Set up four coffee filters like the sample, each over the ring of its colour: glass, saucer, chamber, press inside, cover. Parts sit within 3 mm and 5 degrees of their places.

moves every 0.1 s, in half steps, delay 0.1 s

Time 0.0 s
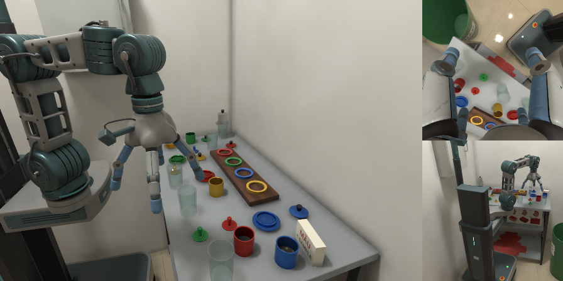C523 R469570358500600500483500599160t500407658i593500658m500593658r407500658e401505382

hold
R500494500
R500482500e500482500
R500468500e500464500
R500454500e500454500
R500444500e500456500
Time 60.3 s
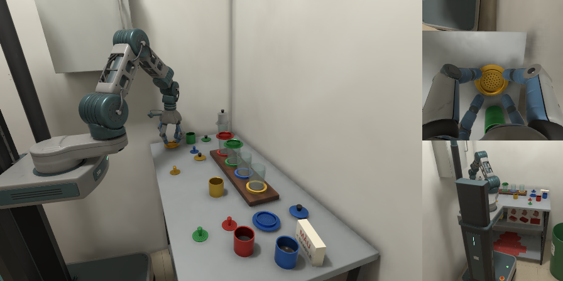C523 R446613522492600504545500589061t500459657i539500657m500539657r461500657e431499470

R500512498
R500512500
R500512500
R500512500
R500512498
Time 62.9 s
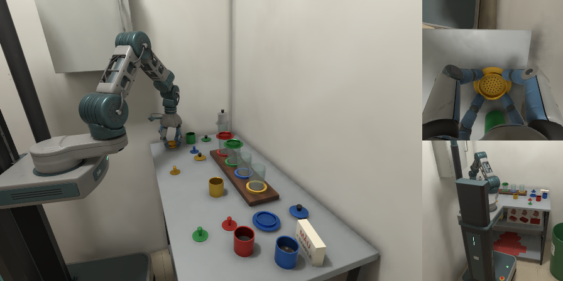C523 R446616522492600504545500589057t500462657i538500658m500538658r462500657e431500471

R505472494
R522462472
R544458446
R560460429498500498500
R566464420
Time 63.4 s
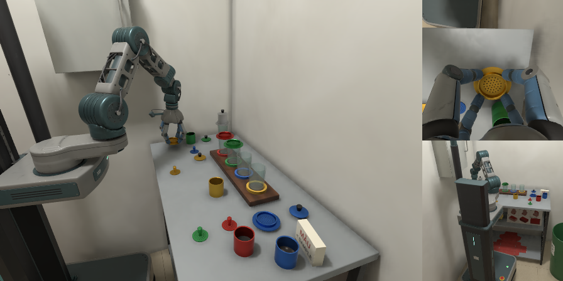C523 R453608514493600504545499589057t500462657i538500658m500538658r462500657e433495461

R566468420
R565468418
R568466420498500498500
R566466420
R566468420498500498500
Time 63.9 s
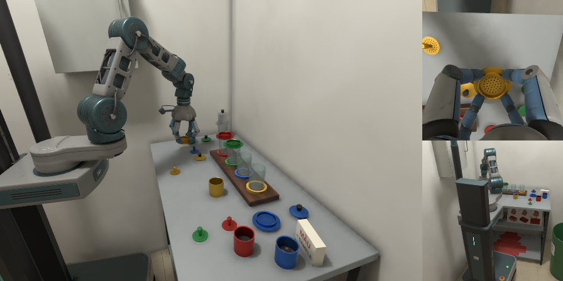C523 R472598491494600503544500590057t500462657i538500658m500538658r462500657e437491444

R567468418498500498500
R568466420
R566466420498500498500
R566468420
R568468420498500496500
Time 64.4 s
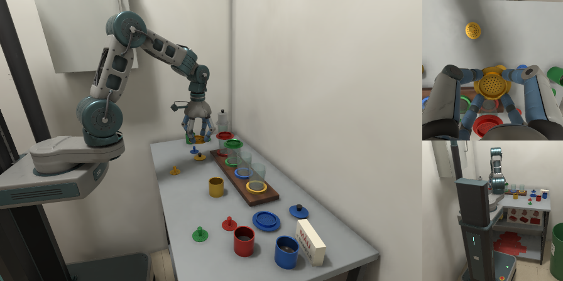C523 R488590471495600502544500590057t500462657i538500658m500538658r462500657e440490432

R568468420
R566466420
R565466418500502498500
R565468418
R565468418498500498500
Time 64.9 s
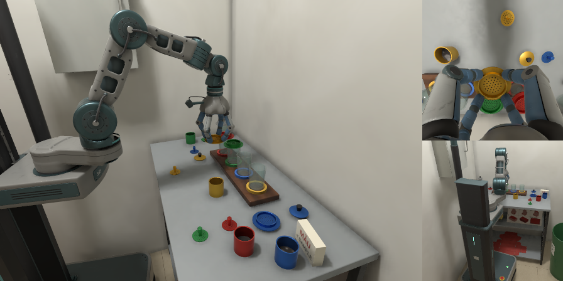C523 R506581450497600502545500589057t500462657i538500658m500538658r462500657e445491422

R568470420
R569476418498500496500
R569482418
R567492418
R567506418
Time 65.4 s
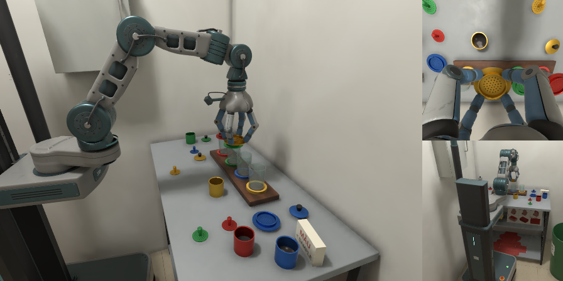C523 R524575428499600501544500590057t500462657i538500658m500538658r462500657e456498414

R560532427498500496500
R549556442
R531558465
R515550485
R504528498
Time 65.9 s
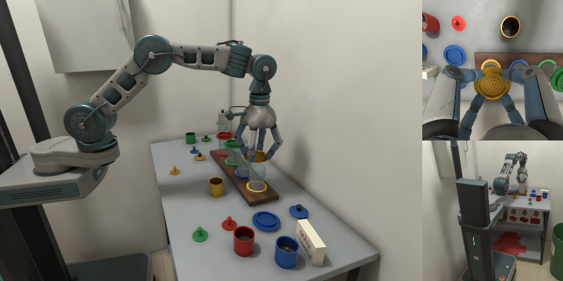C523 R536585413500600500544500590057t500462657i538500658m500538658r462500657e466508410

R498512502
hold
hold
hold
R500502500
R502506500
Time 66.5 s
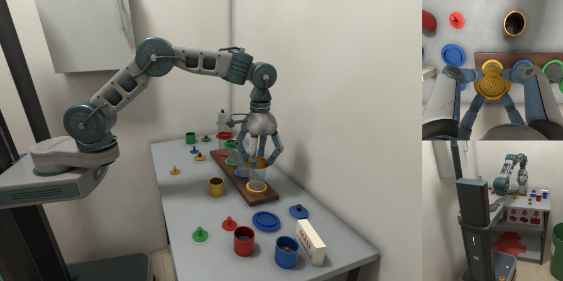C523 R536588413500600500544500590057t500462657i538500658m500538658r462500657e465508410

R502510500
R500510500
R498510500
R500512500
R500512500
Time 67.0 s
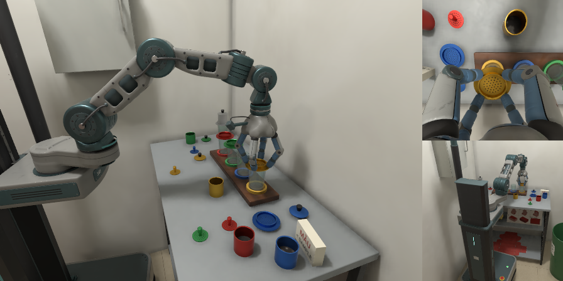C523 R536590413500600500544500590057t500462657i538500658m500538658r462500657e466509410

hold
R500500500
hold
hold
hold
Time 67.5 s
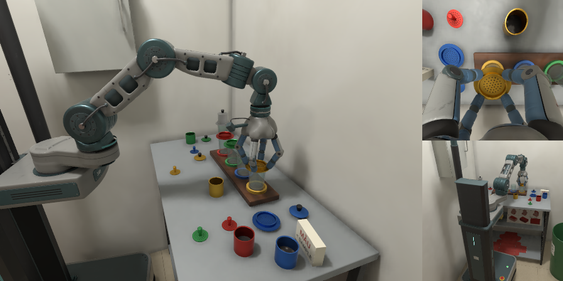C523 R536591413500600500544500590057t500462657i538500658m500538658r462500657e466509410

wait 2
Rt500510497i484500494m500484494r516500495
Rt500505499i492500497m500491497r509500498
Rt500497500i502500499m500501499r499500499
Rt500494500i507500500m500506500r494500500
Rt500493500i507500500m500507500r493500500
Rt500496500
Rm500503500r498500500
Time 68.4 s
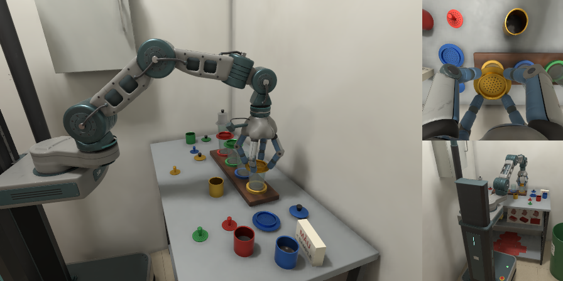C523 R536591413500600500544500590068t500456657i543500657m500543657r457500657e466509410

hold
R500494500
R500480500
R501470488
R501466462
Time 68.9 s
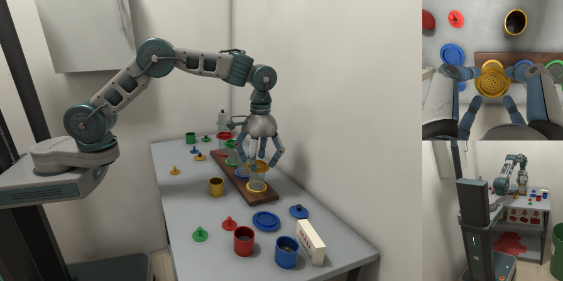C523 R536587413500600500544500590070t500455657i545500657m500545657r456500657e466508410

R500472434
R501488414
R502506405
R502526407
R503542415500502500500
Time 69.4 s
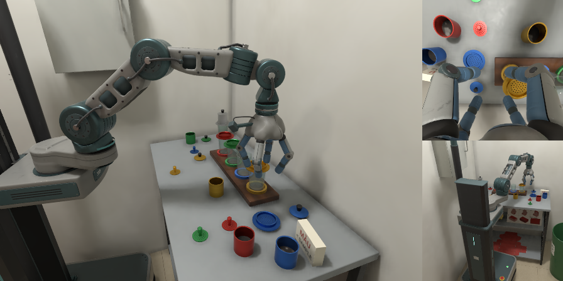C523 R537587389500600500544500590070t500455657i545500657m500545657r456500657e466510399

R502564432
R502578450
R501584468
R500578482
R499558492
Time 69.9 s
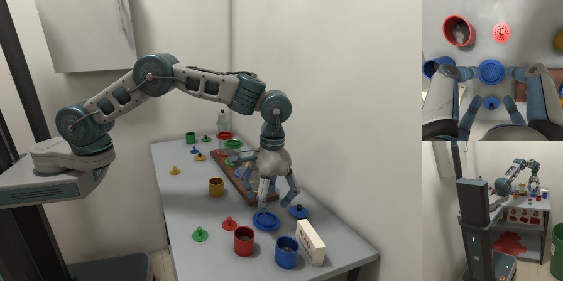C523 R537605379500600500545500589070t500455657i545500657m500545657r456500657e470519391

R500536498
R498516500
hold
hold
hold
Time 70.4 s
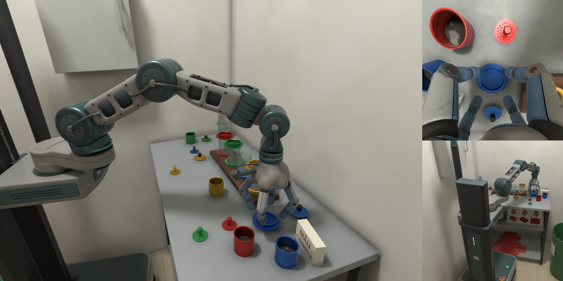C523 R537610379500600500545500589070t500455657i545500657m500545657r456500657e471520391

hold
R500502500t500501500i498500500m500498500r502500500
R500506500t500504500i493500499m500493499r507500499
R500510500t500501500i498500500m500498500r501500500
R502510500t500505499i493500498m500492498r507500498
R500510500t500500501i501500500m500501500r499500500
R500512500t500500501
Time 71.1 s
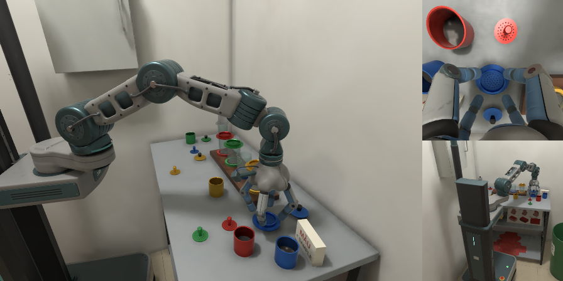C523 R537613379500600500545500589060t500459657i539500656m500539656r461500656e471521391

R500512500i503500501r497500501
R500512500
R500512500
R500512500
R500510500
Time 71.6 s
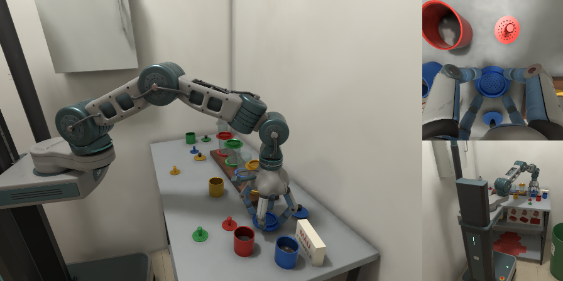C523 R537616379500600500545500589064t500458658i542500657m500541657r458500657e472523391

R500510500
R500512500
R500512500t500500499
R500500500
Rm500501501
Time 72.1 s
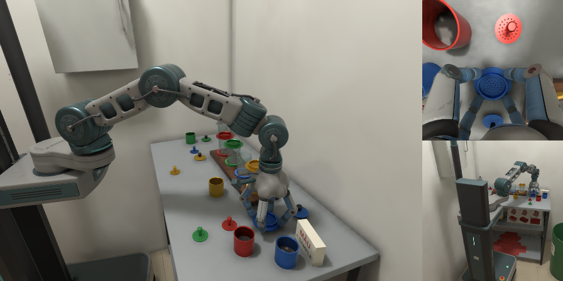C523 R537617379500600500545500589064t500458657i542500657m500541657r459500657e472523391

R500500500
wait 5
Rt500504500i496500500m500494499r504500500
hold
Rt500504500i496500500r504500500
Rt500504500i496500500m500495500r504500500
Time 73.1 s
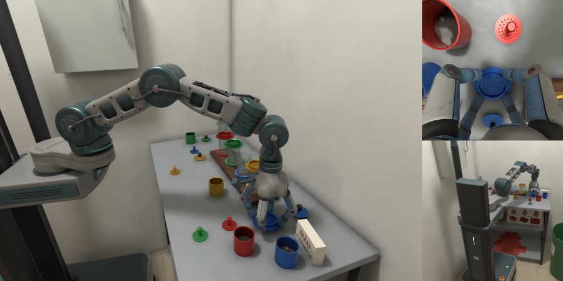C523 R537617379500600500545500589058t500461657i539500657m500538657r461500657e472523391

Rt500499500i496500500m500501500r499500500
Ri499500500
Rt500504499i495500498m500494498r506500498
Rt500508498i489500497m500488497r512500497
R500500500t500511497i484500495m500483495r517500495
R500498500
R500492500
R500478500
R500458502
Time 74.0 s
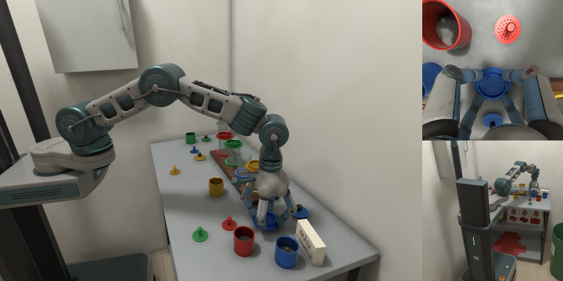C523 R537615379500600500545500589057t500462657i537500657m500538657r461500657e472522391

R499430508
R498410518
R495400531
R494406545
R491416563
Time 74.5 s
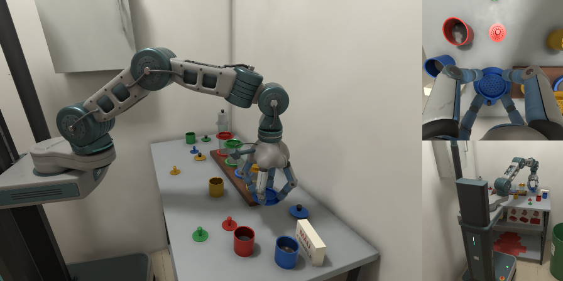C523 R536593385501600500545500589057t500462657i537500657m500538657r461500657e466511395

R489430579
R486446592
R484462600
R485476604
R485488606
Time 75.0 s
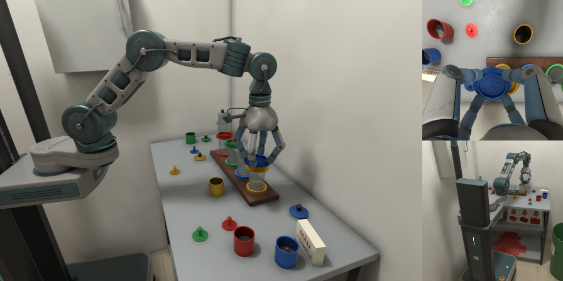C523 R533580409500600500545500589057t500462657i537500657m500538657r461500657e461503408

R485498606
R485508604
R486522596
R488534577
R494538545
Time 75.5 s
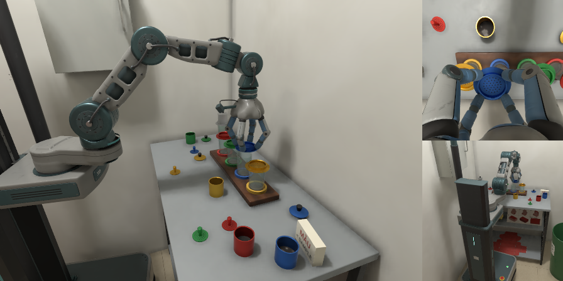C523 R529583434500600500545500589057t500462657i537500657m500538657r461500657e460501421

R498532518
R498518504
hold
hold
hold
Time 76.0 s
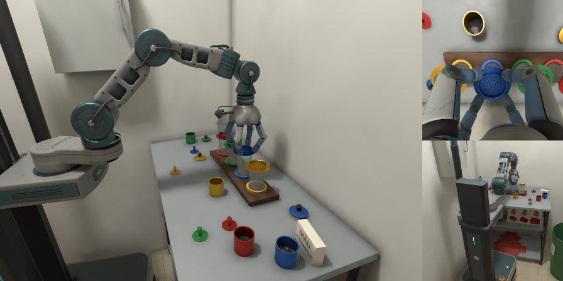C523 R528588437500600500545500589057t500462657i537500657m500538657r461500657e461502422

hold
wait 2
R500504500
R500508500
R500512500
R500512500
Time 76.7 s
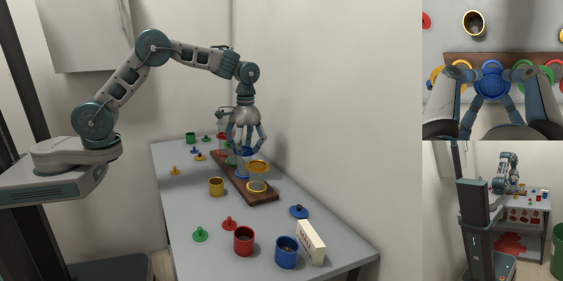C523 R529589437500600500545500589057t500462657i537500657m500538657r461500657e461503422

R500512500
R500512500
R498510500
R500500500
R500500500
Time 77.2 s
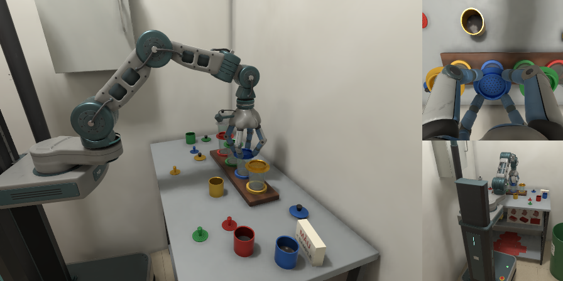C523 R528591437500600500545500589057t500462657i537500657m500538657r461500657e461503422

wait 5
Rt500508498i488500496m500487496r514500496
Rt500502499i497500498m500496498r505500498
Rt500495500i505500500m500504500r496500500
Rt500494500i507500500m500507500r494500500
Rt500493501i508500501m500508501r493500501
Rt500497501i504500501m500505501r496500501
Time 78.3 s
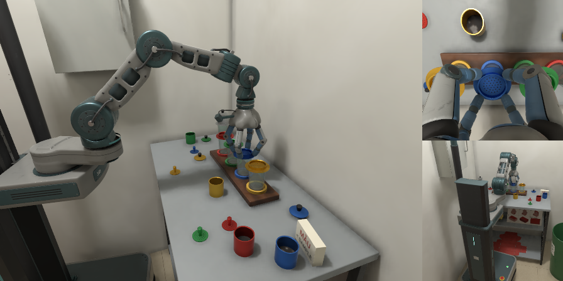C523 R528591437500600500545500589066t500457657i542500657m500542657r458500657e461503422

Rt500499500m500501500r499500500
hold
R498488498
R496474496
R481466484
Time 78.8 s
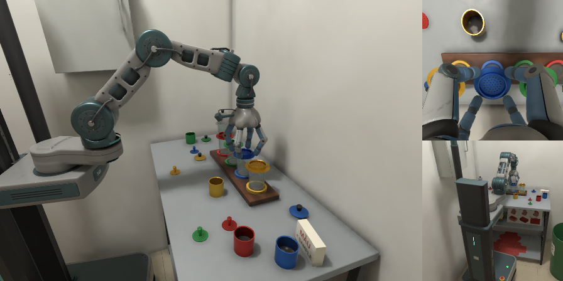C523 R528588436500600500545500589070t500455657i545500658m500544657r456500657e460502422

R457466467
R436478451
R427496442
R425518442
R427534444
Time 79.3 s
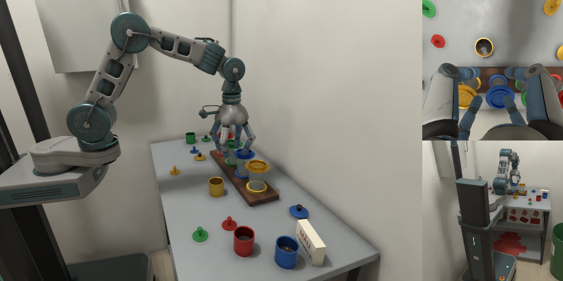C523 R513586424501600500545500589070t500455657i545500658m500544657r456500657e447492413

R438552453
R455566464
R474562480
R487546493
R496526498
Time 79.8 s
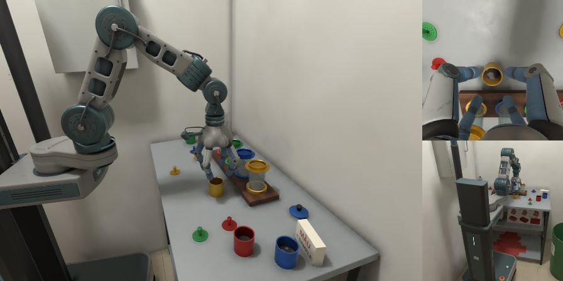C523 R502600416500600500545500589070t500455657i545500658m500544657r456500657e445491409

R500510498
hold
hold
hold
R500512500i498500499m500499500r501500500
R500528500t500504499i493500498m500494499r506500499
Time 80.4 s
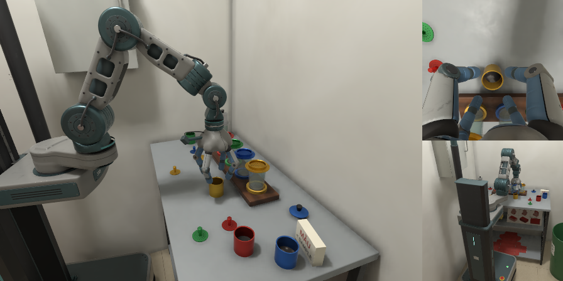C523 R502601416500600500545500589070t500455657i545500658m500544657r456500657e446492409

R500544500t500502500i498500500m500498500r502500500
R500554500t500503500i495500499m500495499r505500499
R500548500t500500501i502500501m500502501r499500501
R500534500
R498516500
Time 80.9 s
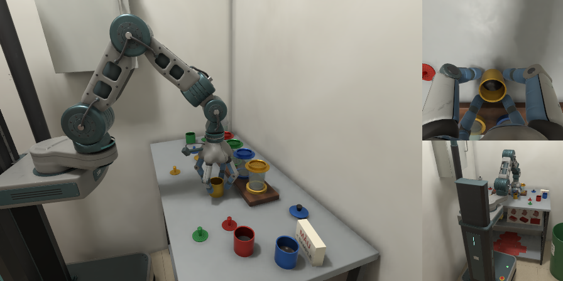C523 R502613416500600500545500589064t500458657i541500657m500541657r459500657e453496410

Rm500501500r499500500
R500500500
hold
hold
Rt500506500i495500500m500495500r505500500
hold
